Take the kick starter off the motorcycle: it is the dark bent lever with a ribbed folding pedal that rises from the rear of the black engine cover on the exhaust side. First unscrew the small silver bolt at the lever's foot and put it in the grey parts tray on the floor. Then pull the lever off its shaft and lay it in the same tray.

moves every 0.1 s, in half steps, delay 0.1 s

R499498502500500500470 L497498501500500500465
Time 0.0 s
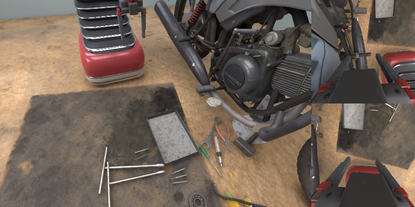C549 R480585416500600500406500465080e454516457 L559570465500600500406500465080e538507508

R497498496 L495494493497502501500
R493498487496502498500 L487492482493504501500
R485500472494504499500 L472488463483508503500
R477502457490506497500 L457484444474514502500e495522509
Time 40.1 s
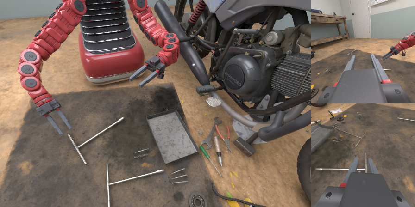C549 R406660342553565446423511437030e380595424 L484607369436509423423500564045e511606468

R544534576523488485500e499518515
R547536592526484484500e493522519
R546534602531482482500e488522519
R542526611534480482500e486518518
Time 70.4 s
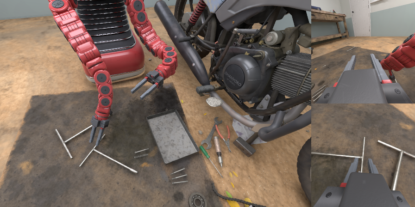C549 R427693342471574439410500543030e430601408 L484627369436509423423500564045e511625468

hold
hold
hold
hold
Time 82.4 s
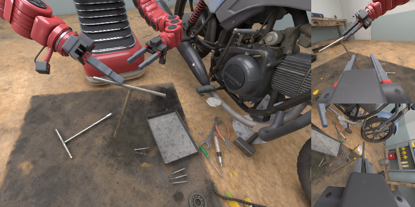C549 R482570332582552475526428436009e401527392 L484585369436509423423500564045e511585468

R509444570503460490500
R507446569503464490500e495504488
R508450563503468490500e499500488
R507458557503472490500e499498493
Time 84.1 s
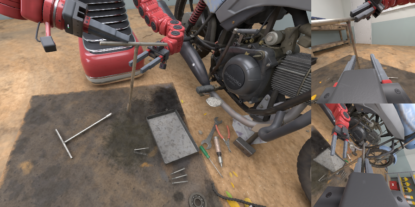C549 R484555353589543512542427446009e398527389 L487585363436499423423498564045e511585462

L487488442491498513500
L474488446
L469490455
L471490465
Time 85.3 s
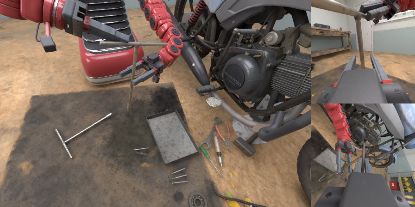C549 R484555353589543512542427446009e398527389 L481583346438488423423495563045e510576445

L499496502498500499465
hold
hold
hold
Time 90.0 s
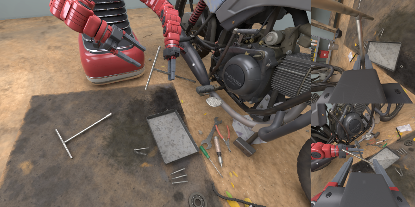C549 R494592389579561507472545415077e430562431 L527624395504559419453572551010e518580500

R546554546536522509500 L547536553508490463500
R544552545534524508500e525526531 L546536555508490463500
R543552547534524508500e523528534 L548536556507490465500
R545552548534524508500 L549532554506492467500
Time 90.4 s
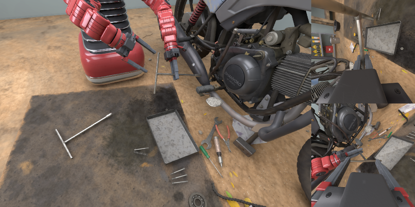C549 R502602397576564510458561432080e435566437 L535631405523560423468579552010e514584507

R544552545534524508500 L548526547506494471500
R543548542532522507500 L544520541505494478500
R536542539528518507500 L537510528
R529534531522516505500e507518508 L528502516e505502507
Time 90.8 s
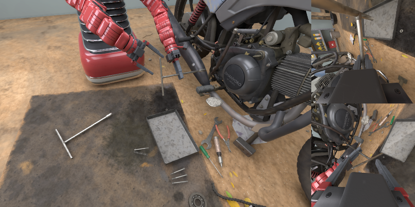C549 R509611404574566513447569451080e438568441 L543636412535557426479582553010e511588511

R519522521516512504500e504518506 L515494506e508496502
R512514515510508503500
L500494500
hold
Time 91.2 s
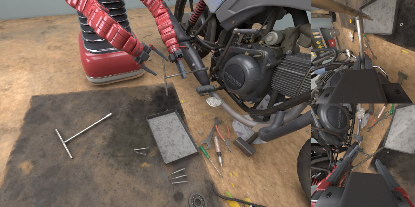C549 R514616409573566515441573464080e439571442 L547637414536557426480582554010e512588512

hold
L497496501
hold
R500498500 L500496500
L509496496500498500500
L517498489499494502500
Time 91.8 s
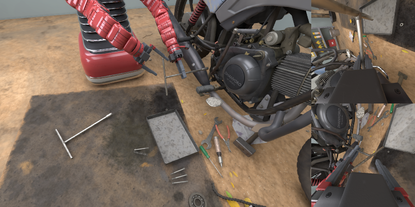C549 R514617409573567515441573465080e439571442 L547637414536557426480582554010e512588512

L531498480498490504500
L541496474498486504500
L541492476498484504500
L537490481500484504500
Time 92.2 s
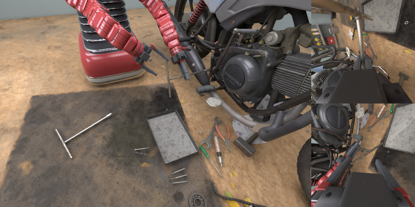C549 R514617409573567514441573465080e439571442 L552638411539557428475582552010e513589508

L524490488498486504500
L515490492498492504500
L506492496499496502500
hold
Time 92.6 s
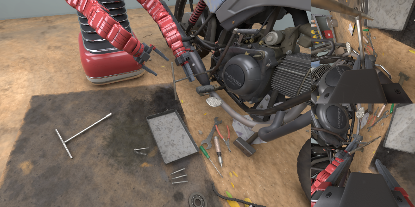C549 R514617409573567515441573465080e439571442 L557637408544558431469582549010e513589502

hold
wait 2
L502494501
L504494502
L505494503
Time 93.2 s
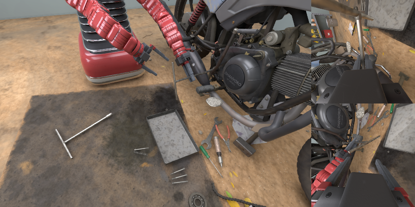C549 R514617409573567515441573465080e439571442 L558636408544558431468581549010e513589502

L507496504
L507496504
L507496504
L508496506
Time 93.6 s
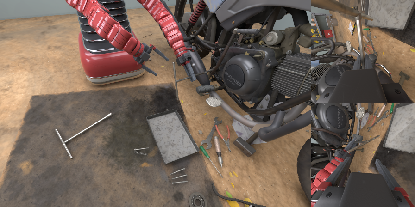C549 R514617409573567515441573465080e439571442 L559636408544558431468581549010e514589502

L499498502
hold
hold
L499494502
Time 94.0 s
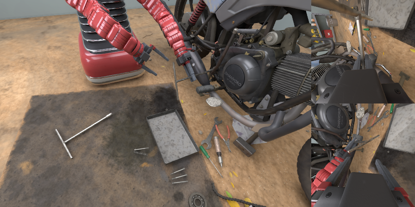C549 R514617409573567515441573465080e439571442 L559637408544558431469581549010e514589502

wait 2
L501496503
L503496504
L502496505498498499500
L500498509
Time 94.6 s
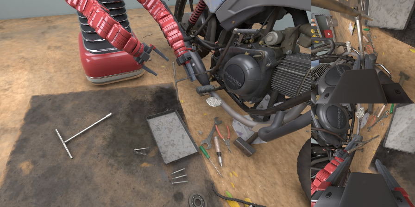C549 R514617409573567515441573465080e439571442 L559636408544558431468582549010e514589502

L499500511
L499498511
L498498508
L496498507500500500500
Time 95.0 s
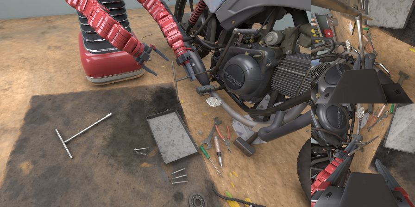C549 R514617409573567515441573465080e439571442 L559637410544557431469582548010e513589503

L495502511500504500500
L493502514501510498500
L491504518501512498500
L492504516502514496500
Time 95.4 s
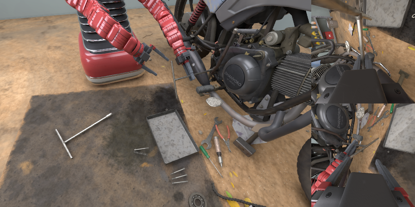C549 R514617409573567515441573465080e439571442 L558638412542557430473582550010e514588506

L494504515502512496500
L498500513501510498500
L502496510498508499500
L505498507
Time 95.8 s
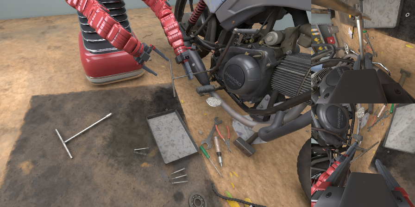C549 R514617409573567515441573465080e439571442 L557638414538557427478582553010e517586509

L506498505501504498500
hold
hold
hold
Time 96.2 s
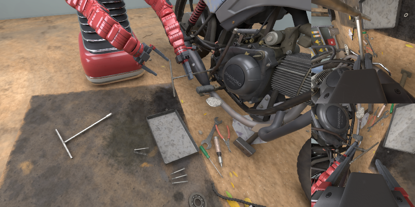C549 R514617409573566514441573465080e439571442 L557639414536557426480582554010e518584510

R507506504498500499500
R517516506495500497500
R533532510491500495500
R546542512489500495500
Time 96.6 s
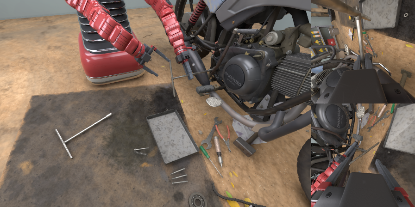C549 R516619410574566514442573463080e439571443 L557639414536557426480582554010e519584510

R557548511
R562550511
R560550510496500498500e507502452
R557550511496500498500e518500451
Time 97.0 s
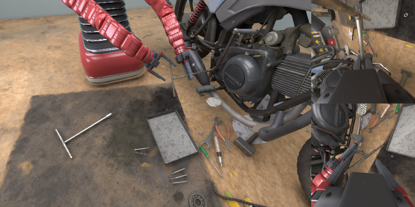C549 R527628412575565512443572460080e440574439 L557639414536557426480582554010e518584510

R550542508495500497500e526496457
R542534501495502497500
R530522499
R521512499496502498500
